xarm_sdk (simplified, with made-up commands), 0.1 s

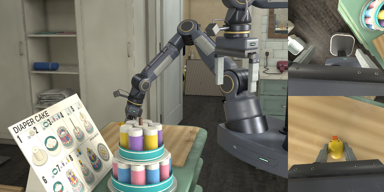R 388 -544 47, 31 -14 -94, -42 -91 0, 39. L 416 161 375, 0 0 -100, 0 -100 0, 110. Base. Camera 1102 884 576, -48 -85 -23, -87 50 -2
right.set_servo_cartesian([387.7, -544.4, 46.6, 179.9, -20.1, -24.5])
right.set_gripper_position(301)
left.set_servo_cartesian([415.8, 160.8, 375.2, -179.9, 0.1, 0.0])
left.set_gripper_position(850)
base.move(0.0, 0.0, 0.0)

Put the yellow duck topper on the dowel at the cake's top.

right.set_servo_cartesian([388.1, -544.6, 55.4, 179.9, -20.1, -24.5])
right.set_gripper_position(2)
left.set_servo_cartesian([415.8, 160.8, 375.2, -180.0, 0.2, 0.0])
